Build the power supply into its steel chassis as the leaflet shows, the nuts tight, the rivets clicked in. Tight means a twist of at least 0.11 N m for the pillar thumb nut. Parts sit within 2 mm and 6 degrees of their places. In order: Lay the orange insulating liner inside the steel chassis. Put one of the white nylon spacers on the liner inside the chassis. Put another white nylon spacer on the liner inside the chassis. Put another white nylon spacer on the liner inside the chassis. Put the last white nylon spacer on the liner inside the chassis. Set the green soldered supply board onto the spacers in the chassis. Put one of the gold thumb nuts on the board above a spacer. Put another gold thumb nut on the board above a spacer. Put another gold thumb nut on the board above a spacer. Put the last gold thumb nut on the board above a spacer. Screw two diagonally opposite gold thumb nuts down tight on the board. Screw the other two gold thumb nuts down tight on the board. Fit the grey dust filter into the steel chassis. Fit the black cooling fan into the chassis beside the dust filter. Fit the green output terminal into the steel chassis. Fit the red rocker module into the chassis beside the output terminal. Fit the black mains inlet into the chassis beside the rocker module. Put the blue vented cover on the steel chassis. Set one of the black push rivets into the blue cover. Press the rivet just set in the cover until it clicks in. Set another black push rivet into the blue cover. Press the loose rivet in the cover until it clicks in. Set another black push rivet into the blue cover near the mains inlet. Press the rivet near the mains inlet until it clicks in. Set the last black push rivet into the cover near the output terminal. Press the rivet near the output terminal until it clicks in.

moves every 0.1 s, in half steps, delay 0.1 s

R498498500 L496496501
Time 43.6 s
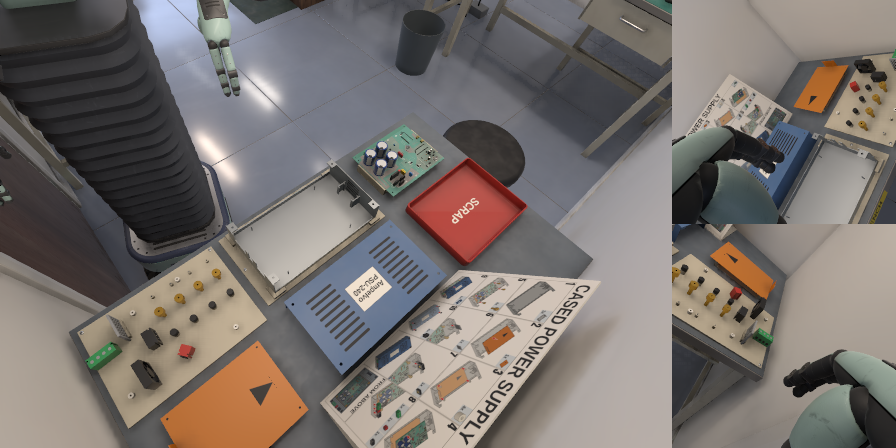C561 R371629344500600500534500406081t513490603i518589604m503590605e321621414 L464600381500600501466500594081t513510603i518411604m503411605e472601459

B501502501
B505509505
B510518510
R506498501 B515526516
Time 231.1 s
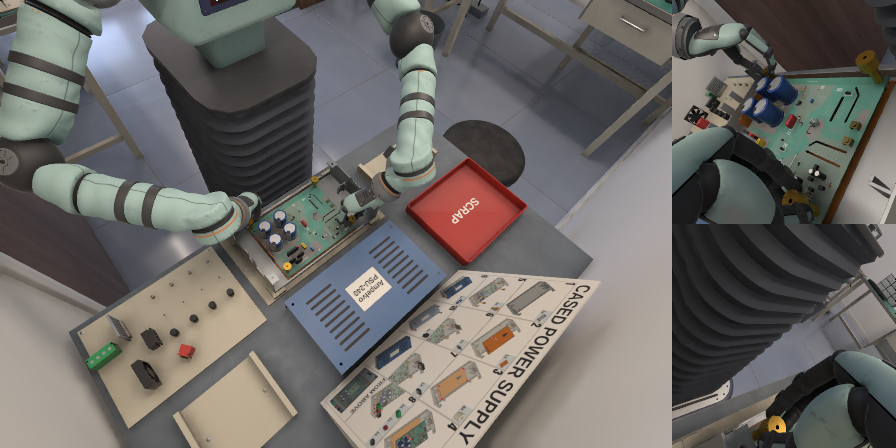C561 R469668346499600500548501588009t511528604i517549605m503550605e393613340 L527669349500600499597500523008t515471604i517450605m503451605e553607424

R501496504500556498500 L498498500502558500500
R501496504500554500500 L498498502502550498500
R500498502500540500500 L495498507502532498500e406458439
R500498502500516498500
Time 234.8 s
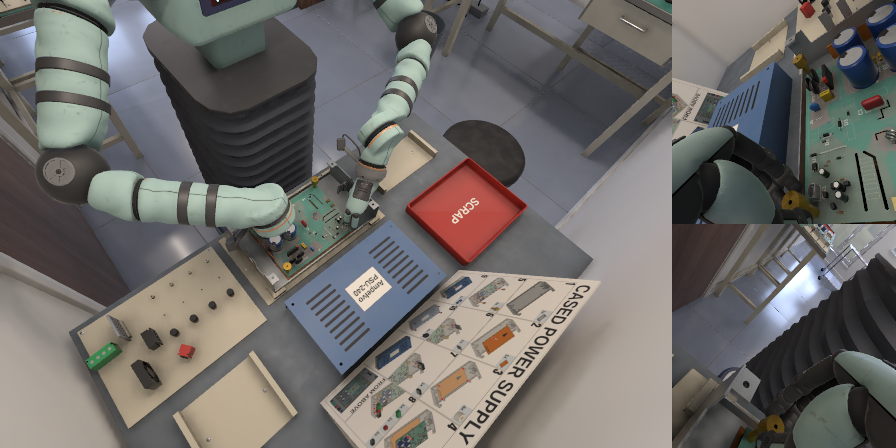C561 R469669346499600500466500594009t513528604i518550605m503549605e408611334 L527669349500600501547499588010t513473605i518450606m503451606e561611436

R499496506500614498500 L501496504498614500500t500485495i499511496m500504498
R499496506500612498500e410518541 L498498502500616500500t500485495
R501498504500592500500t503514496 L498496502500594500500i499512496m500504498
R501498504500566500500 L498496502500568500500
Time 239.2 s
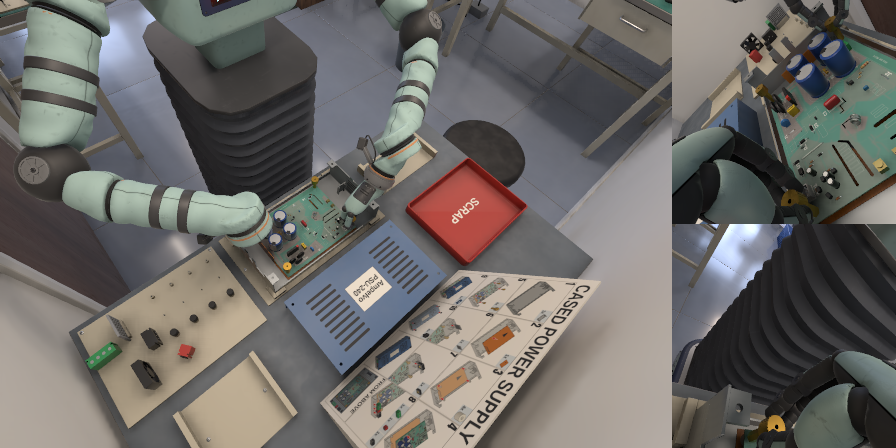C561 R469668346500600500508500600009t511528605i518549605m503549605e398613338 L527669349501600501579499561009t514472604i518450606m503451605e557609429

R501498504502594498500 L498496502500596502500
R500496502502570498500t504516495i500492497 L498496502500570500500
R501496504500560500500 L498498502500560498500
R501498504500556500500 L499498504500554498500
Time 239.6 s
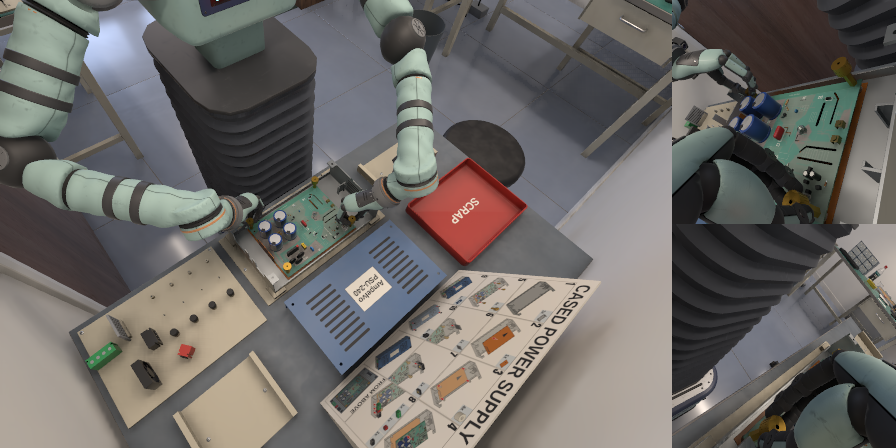C561 R469668346500600500563500578008t511528605i518549606m503550605e387614343 L527669349500600500600500505009t515472605i518451606m504451605e546605417

R501496504500538498500 L497496507500534500500e408454437
R501496504500516498500 L495496507502514500500
L497496507502504498500
Rt506515495m500495498 L497496507t497486495m500503499
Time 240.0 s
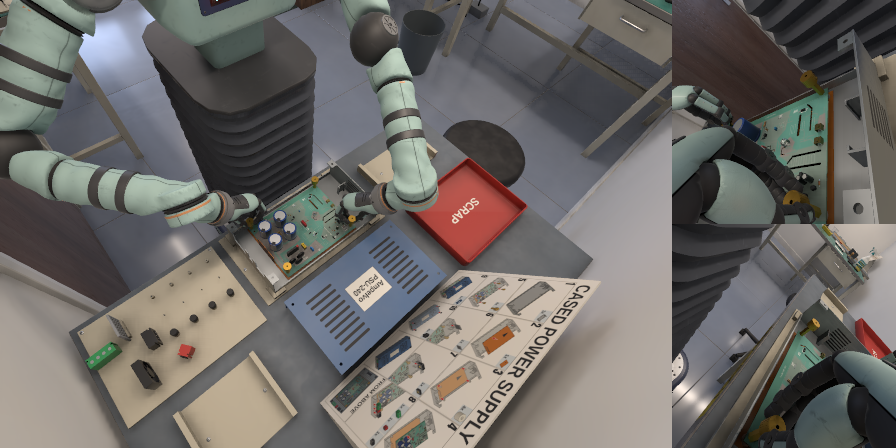C561 R469669346500600500582500557008t511528605i518549605m503550605e381614347 L527669349499600499598500479009t516472605i518451605m504451605e530597405

Rt505514495m500496498 Lt497488496i499508497
Rt502507498i499497499m500498499 Lt498494499i500504499m500501500
R500496502500496500500t499500500i500501500m500501500 L497496505500498500500t501500500i500499500m500500499e516508509
R498496502500464500500t499499500m500502500 L497492505t500501500m500499500
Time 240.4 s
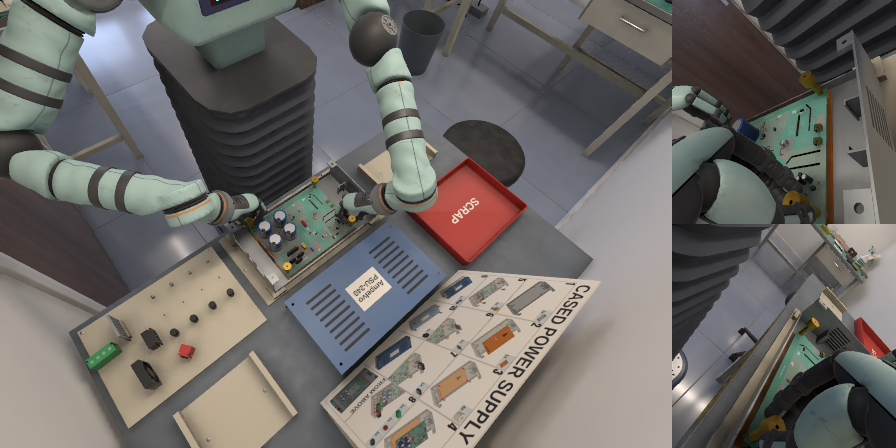C561 R469668346500600500582500557009t511528605i518549605m503550605e381614347 L527669349500600500598500479009t515472605i518451605m504451605e530597405

R500494502498418502500t500498500i500502500m500502500e560494461 L497488507500498500500t500501500i500498500m500498500
R500492502500390502500t500498500i500502500m500502500 L499484506t499501499i500497500m500497500
R500492502500382500500t500497500i500504500m500503500 L501482506500498500500t500503499i500496500m500495500
R500494502500390500500t501496499i500504500 L501486504500472500500i500496500
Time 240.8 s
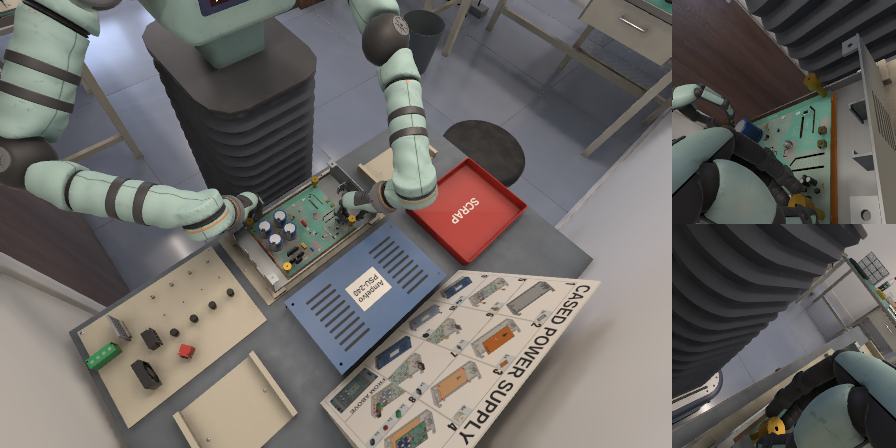C561 R469668346500600500532500595015t511525605i518552606m503553605e397612338 L527667349500600500598499481014t516475605i518448606m504449605e539600410

R500496502500400500500t502498500 L499492504500436500500t499502500i500497500
R500496502498400500500t502499500 L499496506498412502500t498500500
R500500502498392502500 L501496506498396502500t497499500e571538590
R500502502498402502500 L501496504498386500500m500499501
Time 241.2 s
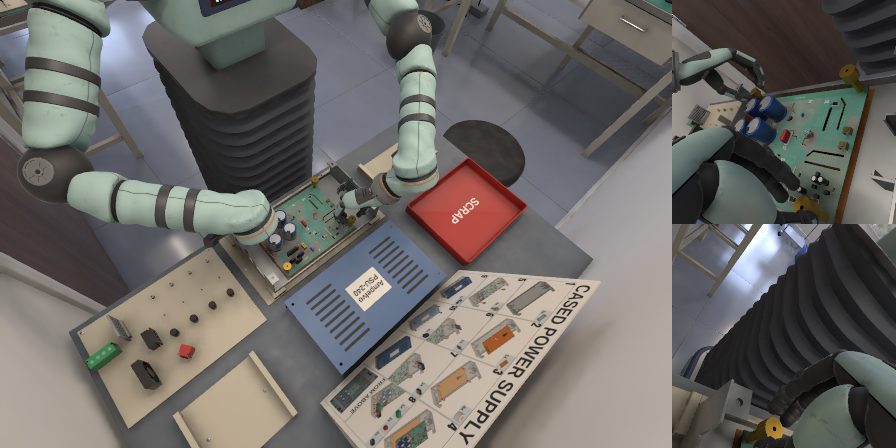C561 R469668346501600500464500593020t512522605i518555606m503555605e409610333 L526666349501600500598499522020t515478605i518445606m504446605e553605422

R500500502498444500500 L500496502498384500500
R500498500500482500500 L496498501498386502500m500499500e521516545
L494510499498386502500
L498516498498396502500
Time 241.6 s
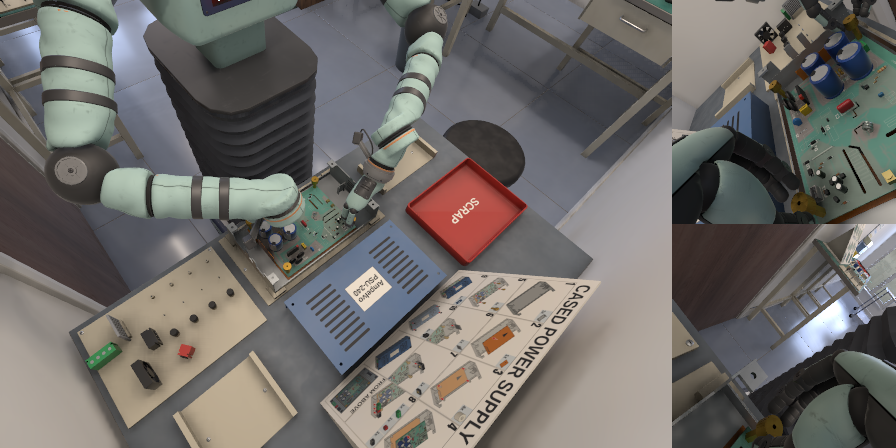C561 R469668346500600501426500567019t513523605i518555606m503555605e418608332 L527666350501600502537498593020t513477604i518445606m504445605e562612438

L502508500496436501500
L502502500498478498500
hold
L500498502
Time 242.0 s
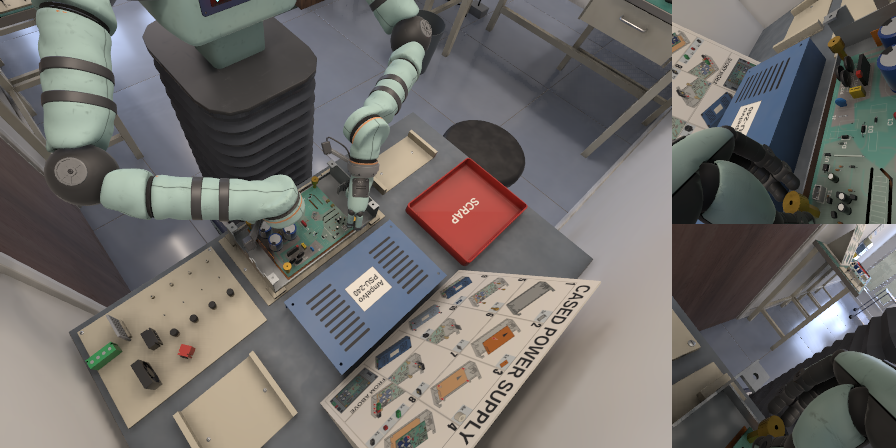C561 R469669346500600500426500567019t513523605i518555606m503555605e419608332 L526669349500600500499500600020t513477604i518445606m504444605e558617439

Rt500505500i499496500m501497500 Lt500497500i500504500m500503500
R499496504498500500500t500506500i499494500m501495500 L498498502500504500500t500495500i500506500m500504500
Rt500506500i500494500m500495500 L500498502500506500500i500506500m500504500
R500498502498502500500t500501500i500493500m500495500 L500498502500506500500t500495500i500507499m500504500
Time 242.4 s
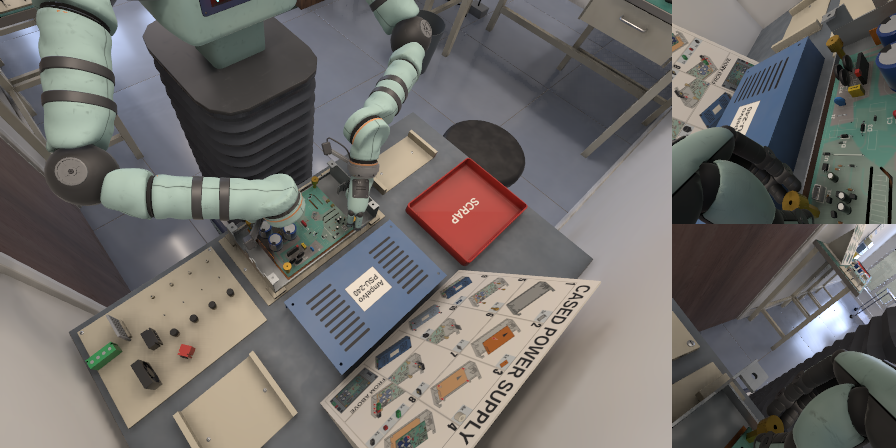C561 R469668346500600500426500567012t513526605i518551606m504551605e419608332 L526669349500600500501500600013t513473605i518449606m504448605e558617439

Rt500501499i500498499m500495500 Lt499500500i500502499m500504500
R498498502500502500500t500503499i500497499m500499500 Lt500499499i500502499m500501500
R498498502500512500500t500510498i500494498m500499499 L500498502500512500500t500494498i499505498m500501499
R500496502500554500500t501515496i499491497m500498498e471512508 L499498504500554500500t501489497i499508498m500502499
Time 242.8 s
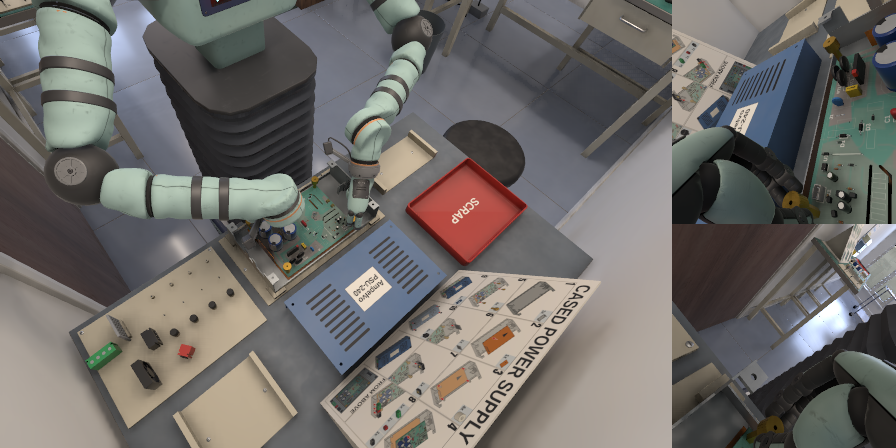C561 R469669346500600499428500569011t513526605i518549606m503549606e418608332 L526669349500600500504500600012t513473605i518450605m504449605e558617439

R501496504500592500500t501514496i499492497 L499498504500594500500m500502499e528444476
R499498504500606500500 L503498504500606500500
R499498504500608500500t502514496i499490497m500497499 L504496501498606500500t499489496i499508497m500504498
R499498504500612498500t503516495i499490497m500496499 L504496499498612500500t498488496i499509497
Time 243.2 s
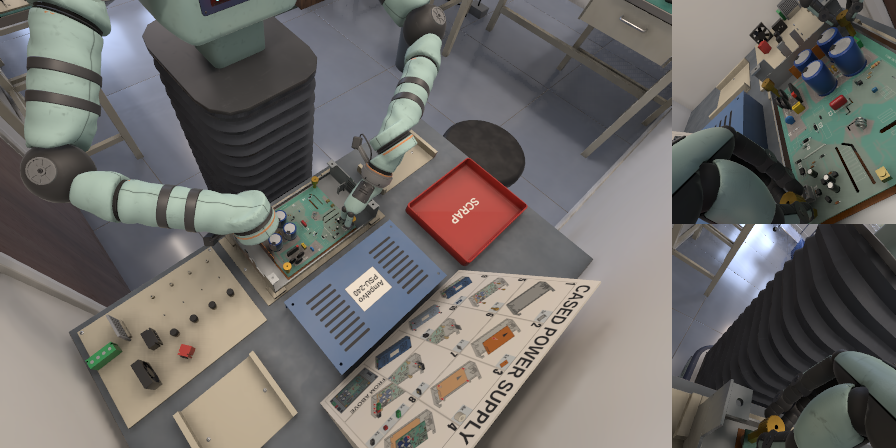C561 R469669346499600499498501600009t511527605i518548606m503549605e403611335 L526669350501600501573499569007t517470604i518451606m503449605e561607432

R501498504500612498500t505517494m500496498 L502496500500614500500t496489496
R501496504502594498500e426514537 L500496500500596502500t494489496i500510496
R500496502502572498500 L500496500500574502500
R501498504500560500500 L500496500500562500500
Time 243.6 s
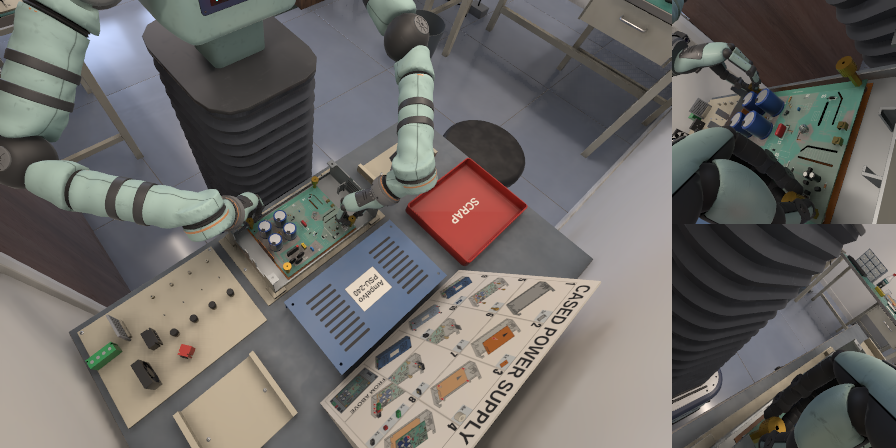C561 R469668346499600500564500577008t510528605i518548606m503549605e387614343 L527669350500600500600500504006t518470604i518452605m503450604e546604416

R501498504500554500500t507514496i499492497 L498496500500550500500
R503496504500536498500 L496496503500528500500t492490496i499509497e418466447
Rt508516495i499490496 L495496503500510498500
Le491496496
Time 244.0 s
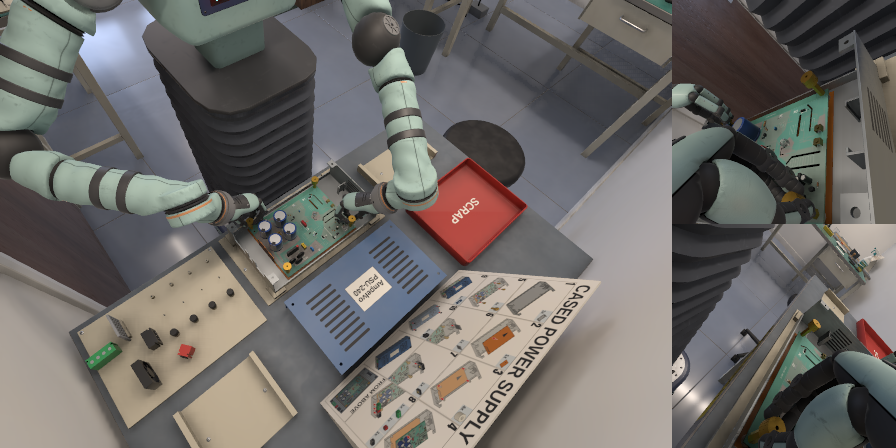C561 R469668346500600500582500557008t510527605i518548606m503549605e382614346 L527669349500600500598500481006t518470604i519452605m503451604e532598406

R500496502500500500500 Lt491489496
hold
Rt506514496i499493497m501497499 Lt494492497i499507497
Rt502505499i499497499m500499500 Lt497497499i499503499m500501500
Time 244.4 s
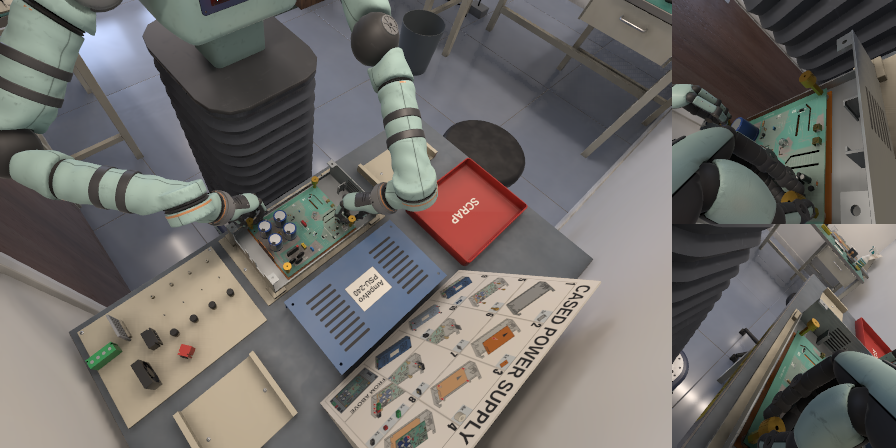C561 R469668346500600501582500557008t511527605i518547606m503549605e382614347 L527669349500600500598500480006t517470604i519452605m503450604e531598406

R500498502500492500500t500499500i500501500m500501500 L494496501t500501500i500499500m500499500
R500496502500454500500t500499500i500501500 L494492499500498500500t500501500i500499500
R498492502500410500500t501498500i500502500m500502500e565492460 L496486499t499501500i500498500m500497500e513502505
R500492500500388500500t501498500i500502500m500502500e587492454 L498482498500498502500t498501500i500498500m500497500e527508513
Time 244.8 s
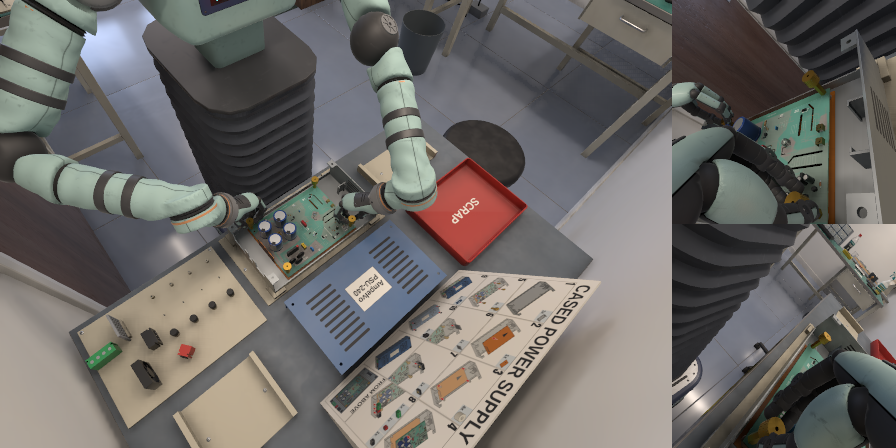C561 R469668346500600500557500582012t510525605i518549606m503551605e389613342 L527668349500600500598500481012t520474604i519450606m503449604e532598406

R502494500500386500500t501495500i500506500m500505500e593488457 L500482502500494500500t497501499i500497499m500496500e539514523
R500496502498394500500t501497500i500506500 L501486504500470500500t498501499i500497499m500498500e571530549
R499494504498402502500t501499499i499505499m500503500 L501492506498440500500i500497500e588540574
R501496504498404502500i499502499 L502496508498422500500t497501500i500497500e584538581
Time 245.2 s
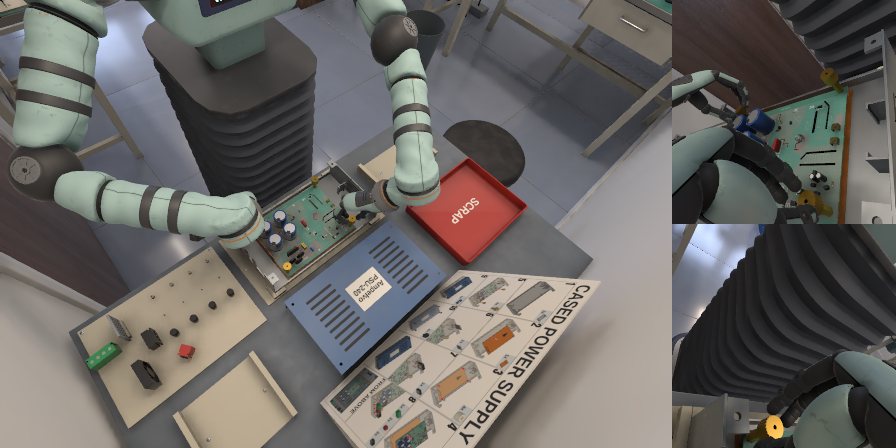C561 R469668346500600500480500598021t511522605i518555606m503555605e407611334 L527666348501600500600499505016t517475604i519446605m503446604e547604417

R500500502498396500500t501501500 L504496507498408502500t497501501m500499501
R500502502498404500500 L501498506500398502500t496501501i499499500
R500500500498446502500 L501496504500394502500
L499496504498394502500
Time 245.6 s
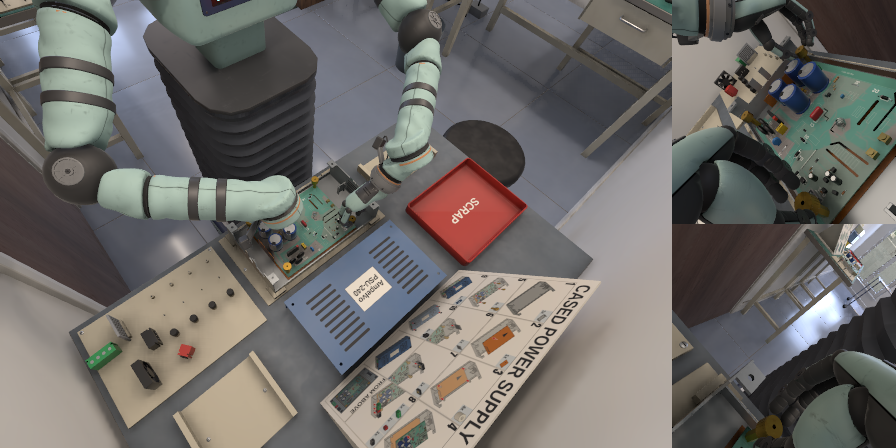C561 R469668346500600500426500568020t513523605i517556605m503555605e418608332 L527666349501600501570498571019t514476605i518445605m503445605e561607433

L497498505498396502500e509522537
Ri500499500 L496502503498396500500
L498512500498394500500
L502516502498410500500
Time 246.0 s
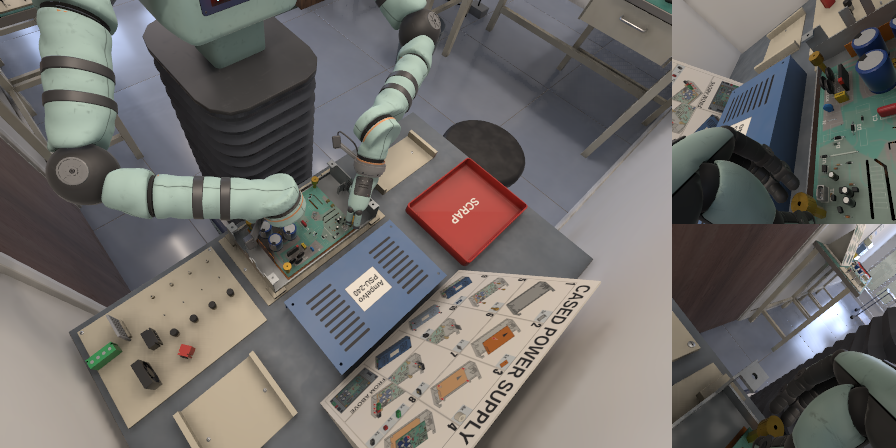C561 R469668346499600499426500567020t513523605i517556605m503555605e419608332 L527667349500600501508499600019t513476605i518445605m503445605e561612438

L502508502500450498500
hold
hold
L503500504500500500500
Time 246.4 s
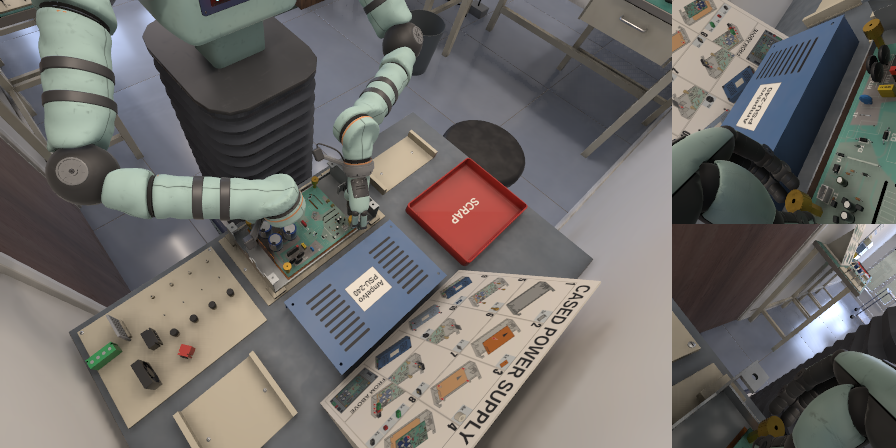C561 R469669346499600499426500567019t513523605i517555605m503555605e419608332 L527669349500600500476500597019t513476605i518445605m503445605e554620439

L501498504
Rt500506499i500497500m501496500
R501496504502500498500m501495500
Rt500506500i500496501m500495500
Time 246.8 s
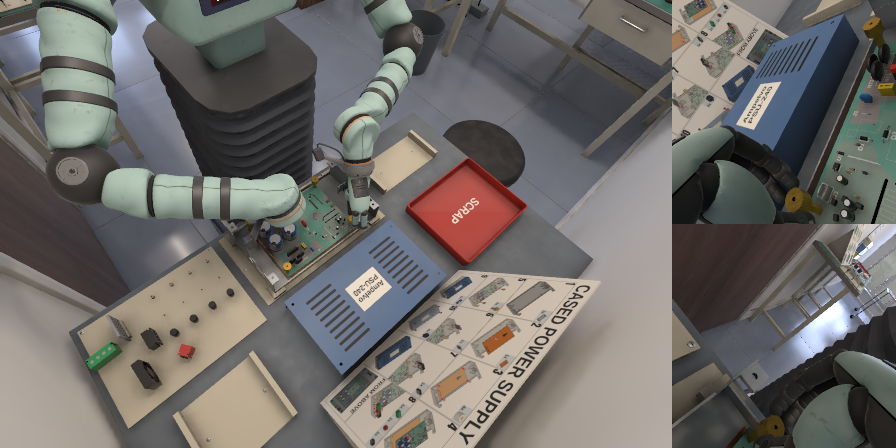C561 R469668346500600500426500567014t513526605i517553605m504553605e419608332 L527669349500600500476500597019t513476605i518445605m503445605e554621439

R498498502500502500500t500499500i500496500m500495500
R498498502t500499500i500495500m500495500
R498498502500502500500i500500499m500495500
R500498502500520500500t500503499i500498499m500500499
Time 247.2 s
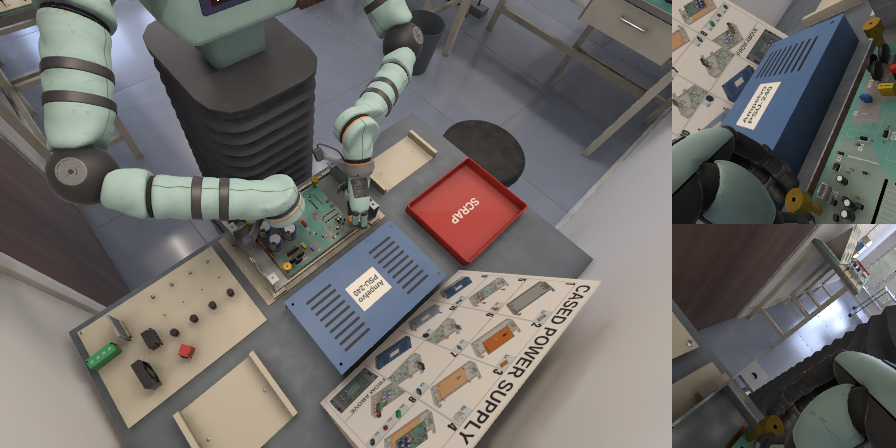C561 R469668346500600500427500568012t513525605i518551606m504548606e418608332 L527669349500600500476500597019t513476605i518445605m503445605e554621439

R500498502500562500500t500509498i500496499m500499499
R498498502500598500500t501512497i500493498m500498498e438518515
R498496502500612500500t502513497i500492498m500497499
R497496505500616500500t504513496i499492497m500496498
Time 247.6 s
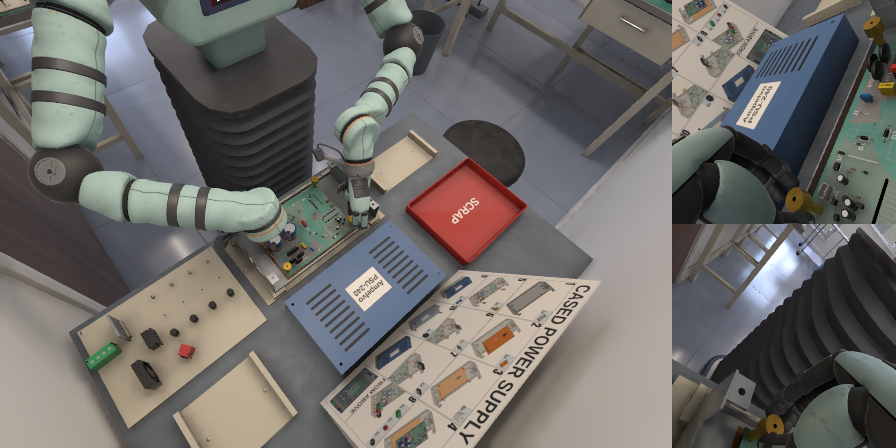C561 R469669346500600500483500598009t510527604i518549605m503548605e406611335 L527669349500600500476500597019t513476605i518445605m503445605e554621439

R497498507500618498500t505514496i499492497m500495498
R501498506500620498500t506514496e405518546
R501496504500620500500i499494498
R501496504500600498500t508514496
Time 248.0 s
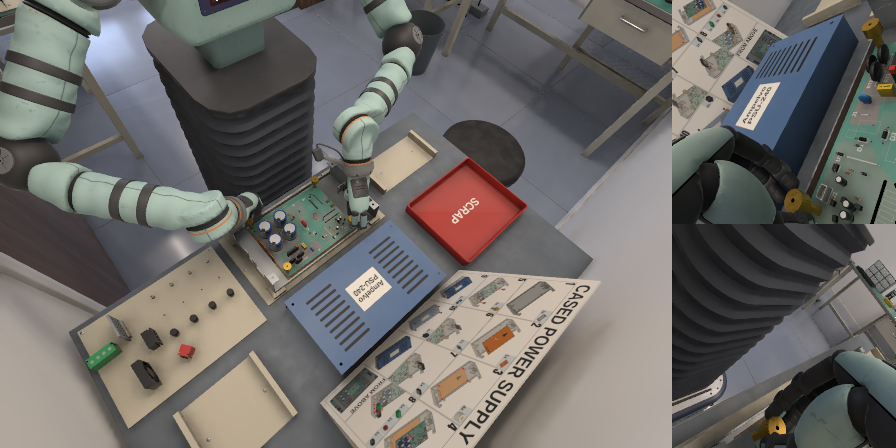C561 R469669346499600500567501575008t509528604i518548605m503549605e386614343 L527669349500600500476500597019t513476605i518445605m503445605e554621439

R503496504500552498500
R502496502502516498500
hold
hold
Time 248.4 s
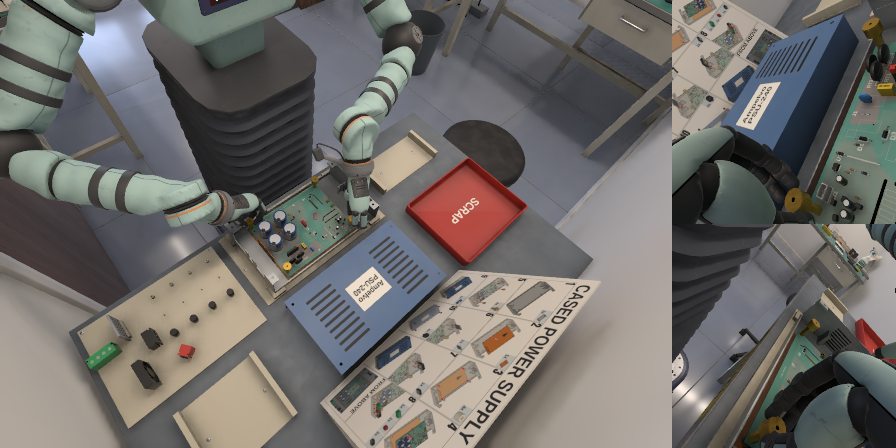C561 R469669346500600501582500557008t510528604i518548605m503549605e382614347 L527669349500600500476500597019t513476605i518445605m503445605e554620439

Rt505508498i499496499m501496499 L500498502500506500500t500495500i500504500m500505500
R500496502498490500500t501501500i500499500m500499500 L502498502498510500500t500494500i500505500
R500494502498450500500t500499500i500501500m500501500e536500478 L503498504498508500500m500505500
R500492502500408500500t500498500i500501500m500501500 L503498504500504500500t499500500i500505500m500505500
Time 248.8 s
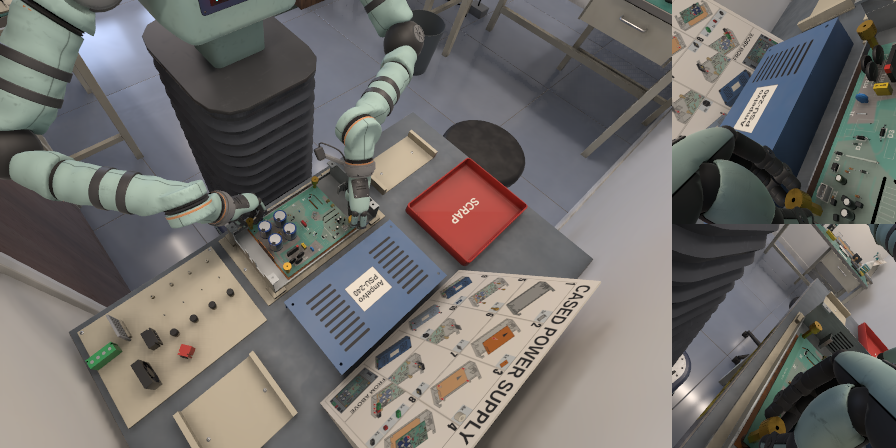C561 R469668346500600500577500564010t509527605i518549605m503550606e382614346 L527669349500600500481500598013t513473605i518448605m503449605e555620439

R502494502500386500500t500498500i500502500m500502500 Li500501500m500505500
R500494502500382500500t500498500i500503500m500503500 L500498502500506500500m500505500
R500494502500382502500t501497499i500505499m500505499 L498498502500528500500m500506500
R500496502498380502500t502498500i500504500 L498496502500548500500t501492498i499506498m501502499
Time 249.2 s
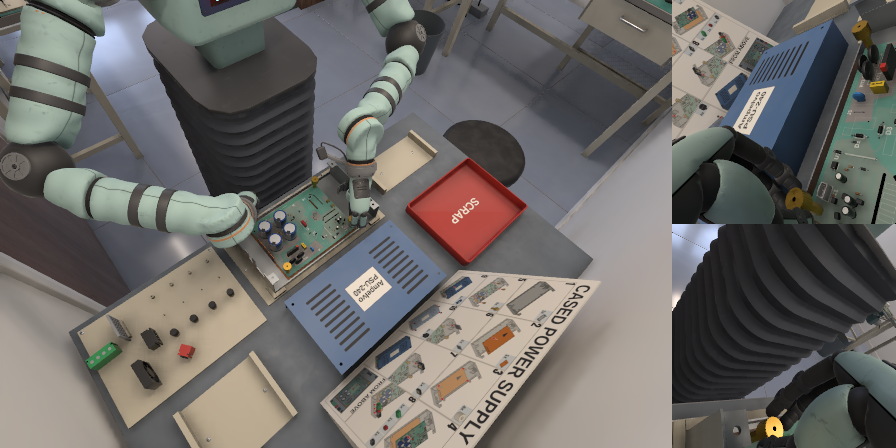C561 R469668346501600500504500600015t510524605i518551605m503552606e398612337 L527669349500600500487500599011t512474605i518448606m503454606e555619439

R500498502498380500500t502499500 L498496502500560500500t502483494i499512496m501504497
R500500502500388500500t502500500e576492491 L498496502500564500500t502477491i499516494m501505496
R500500500500430502500m501500500 L498496502500564500500
L498494500500566500500i499518493
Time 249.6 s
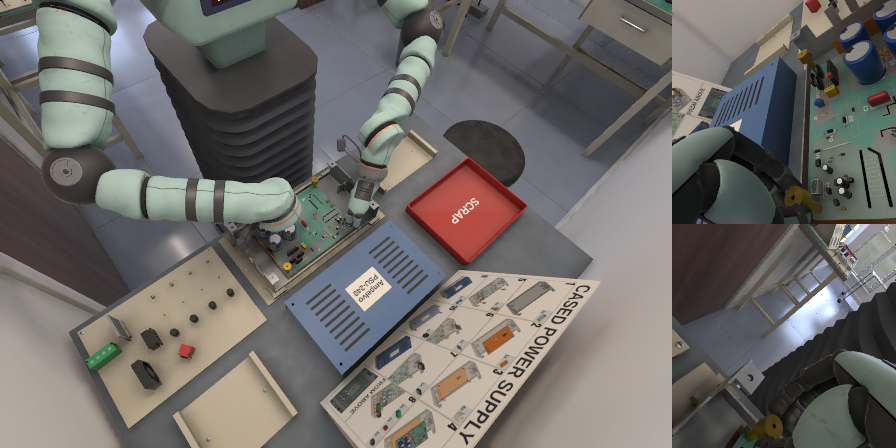C561 R469668346500600501429500571019t513523604i518555605m503556605e416609332 L528669349501600500531499595007t514471604i517448606m504456604e562611438

L496494501500566500500
L496496501498566500500t500481492i500517493m500503498
L496496501498566500500t499480492m500502499
L496496503500566500500t498477491i501519493m500502499
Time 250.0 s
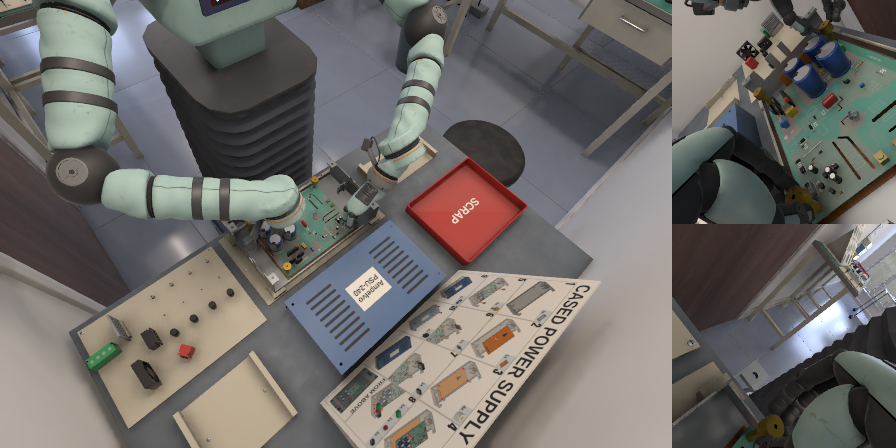C561 R469669346500600500426500568019t513524604i518555605m504556605e419608332 L528669349500600500573500568006t516471604i517448606m504458603e562606432

L496496503500566500500t498475489i499521492m500503499
L495496503500566500500t500473487i498522490m500503498
L495496503502566500500i498523489
Rt499499501 L495498503502562498500m500501499
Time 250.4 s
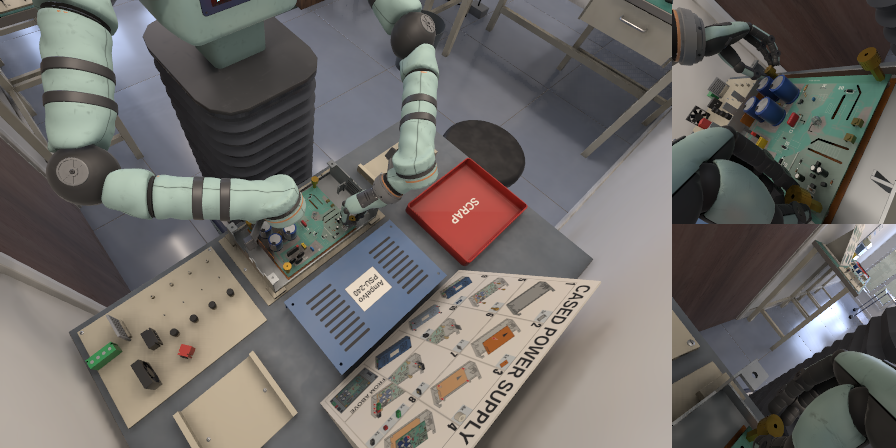C561 R469668346500600500426500568019t513524604i518555605m504555605e419608332 L528669349499600500597501525003t514470604i516448606m503460602e554606423

Rt498499501 L495498503500538498500m501500500
L495496505500514498500
L497496507
Rt499499500
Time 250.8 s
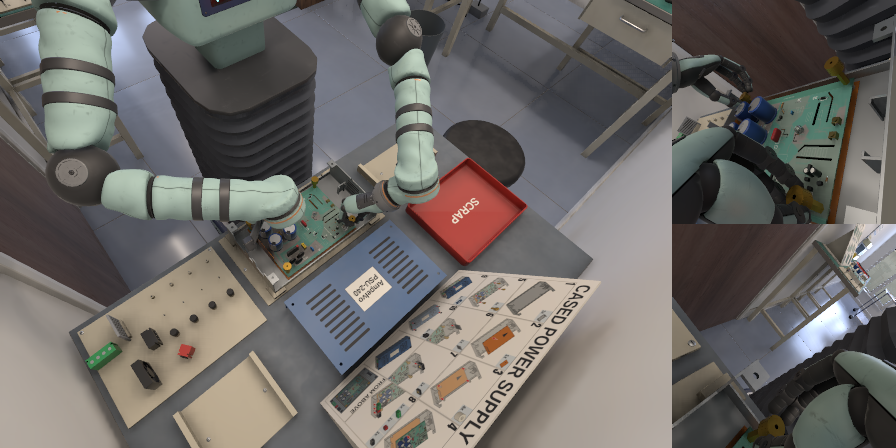C561 R469669346500600500426500568019t513524605i518555605m504555605e419608332 L527669348500600499600500502004t513470604i519449606m504459603e545603415

Rt499504500i500497500m500498500 Lt501479491i497516493
Rt500507499i500495500m500495500 Lt500493498i499506498
R499498504498500498500i500495500 L497496507t500501500i501500500m500499500
Rt501503500i500494500m500495500 L497490507502498500500t500501500i501499500
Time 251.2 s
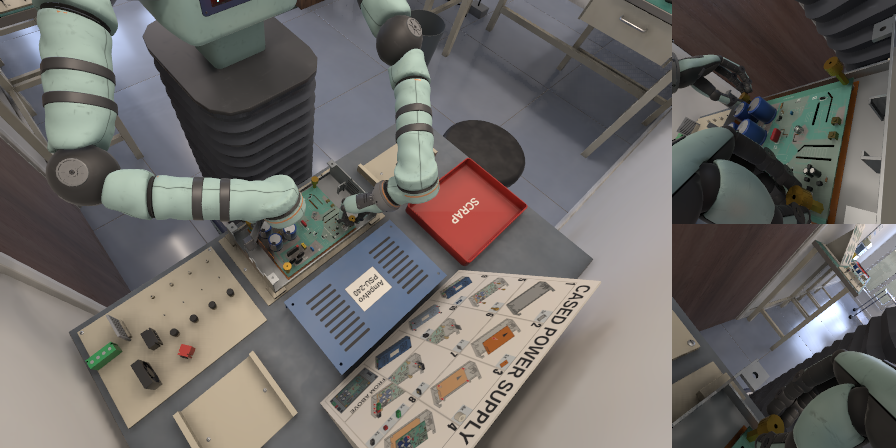C561 R469669346500600500426500568013t512527605i518552606m504553605e419608332 L527669348500600499600500502005t512471604i518449606m504459603e545603415

R499496504500502500500t500501500i499499500m500495500 L499486506t500501500i501498500m500497500
Rm500495500 L499482506500498500500t500501500i500497500m500497500
R501498504500510500500m500495500 L499482506500490500500t500504500i500495500m500491501
R501498504500548500500t501508498i500494498m500500499 L501490504500456498500t500505500i499497500m500489502
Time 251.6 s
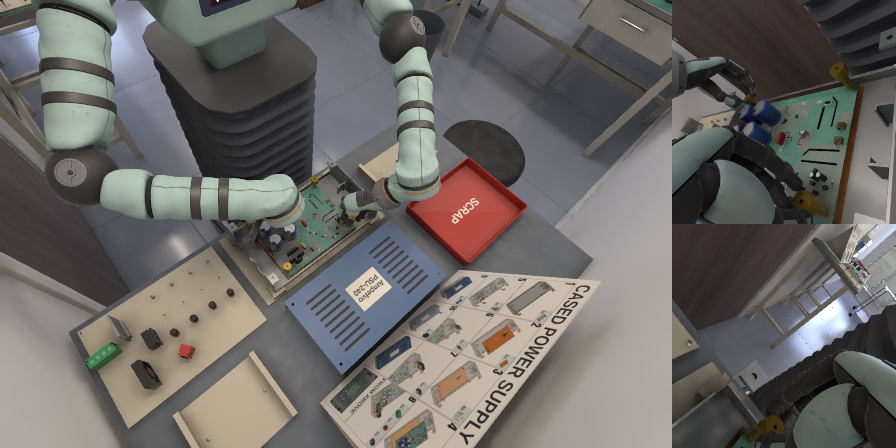C561 R469669346500600500429500570011t512526605i517551606m504548606e418609332 L527666348500600500600500506012t512474605i520445606m504455603e548603417

R498498502500590500500t501513496i500491497m500499498 L505496503500418498500t500503500
R499498504500610500500t502515495i500491497e426518519 L503496505500400500500i499501500m499494501
R499496504500616500500t504515495i499492497m500496498 L501496506498396500500
R497496505500616500500t506516495i499491497 L499498506498396500500t500499500
